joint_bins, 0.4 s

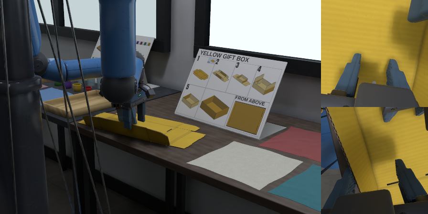R joints -33 -10 107 0 -92 -57, 347 -42 60, 8 6 -99, 100 0 8, 66. L joints -19 0 89 14 -84 -72, 413 41 19, -1 -26 -97, -100 0 0, 44. Torso joints 756. Base. Camera -770 -973 553, 77 56 -29, 59 -81 1

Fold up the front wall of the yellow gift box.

148 120 133 162 145 101 180 133 128 127 147 138 130 70 128 128 128 128
